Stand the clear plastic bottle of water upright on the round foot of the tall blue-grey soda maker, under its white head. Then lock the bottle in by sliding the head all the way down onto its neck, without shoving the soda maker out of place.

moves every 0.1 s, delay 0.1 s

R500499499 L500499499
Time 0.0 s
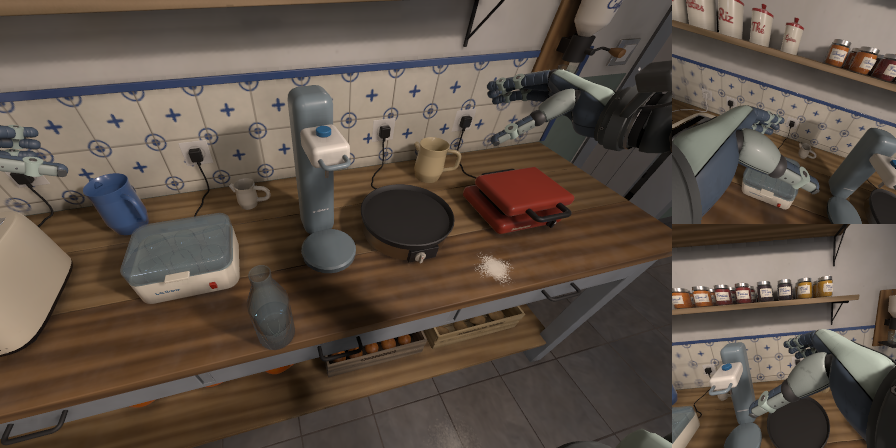C544 R554544349418548532520470593081t513490603i518589604m503590605r489590602e622572270 L421544322557545569576503435081t513510603i518411604m503411605r489410602e381547220

hold
L500500498
Ri500501500
Rt500495498i500506497m500503498r500501500
Rt500488494i500514493m500510495r500506497
Rt498484490i500518488m500516490r500510494
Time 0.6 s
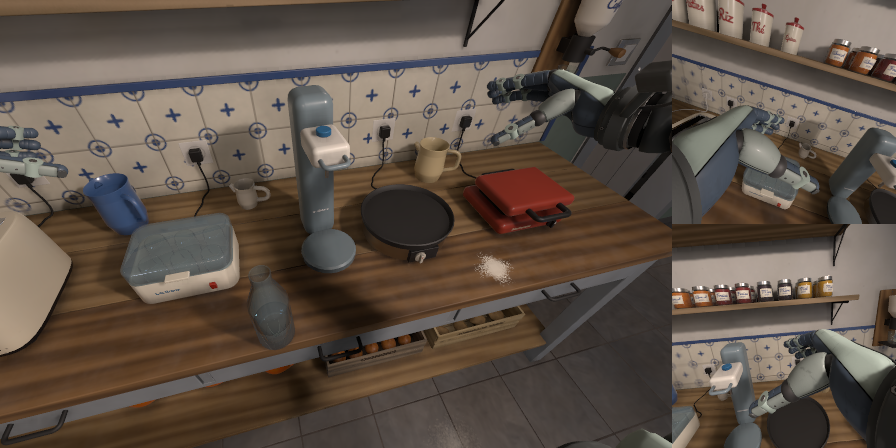C544 R554544349418548532520470593081t513488603i518590604m503591604r489591602e622572270 L421544321557545569576503435081t513510603i518411604m503411605r489410602e381548220

Rt500483487i500519486m500517488r500517488
Rt500490491i500511491r500513491
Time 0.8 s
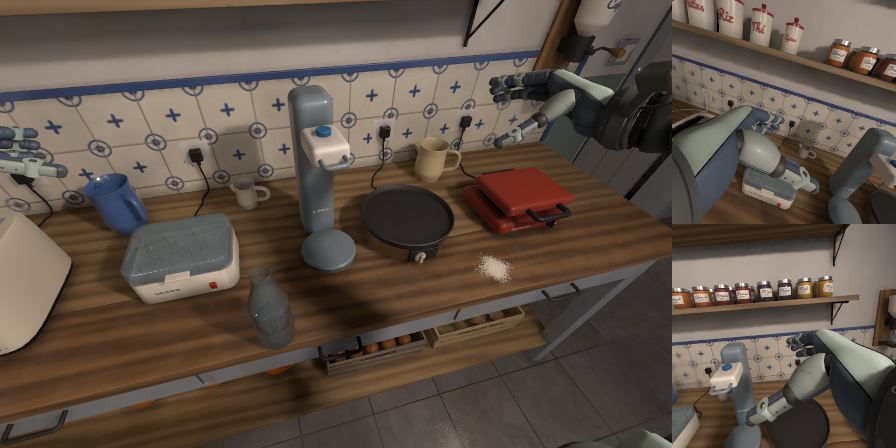C544 R554544349418548532520470593081t512480599i518600599m503598601r489595600e622572270 L421544321557545569576503435081t513510603i518411604m503411605r489410602e381548220

Rt501495495i500505495m500507494
Rt501498498r500506495
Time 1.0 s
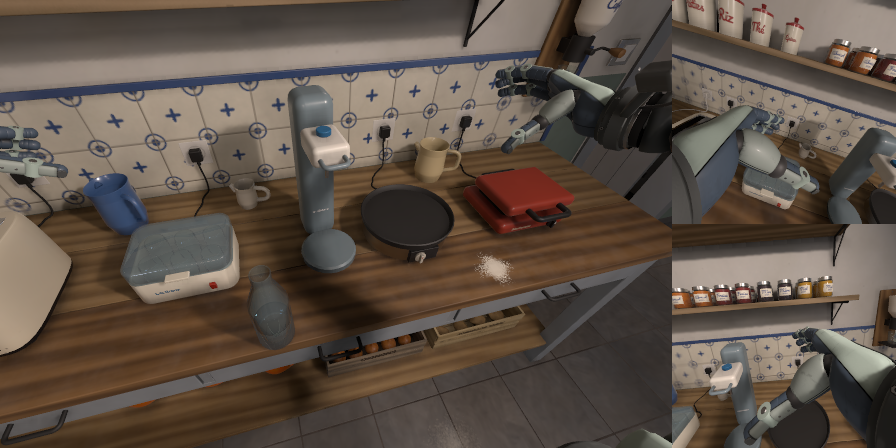C544 R554544349418548532520470593081t512471591i518609591m503608593r489605593e622572270 L421544321557545569576503435081t513510603i518411604m503411605r489410602e381548220

hold
R498501498t500502502i500495504m500497503r500497502
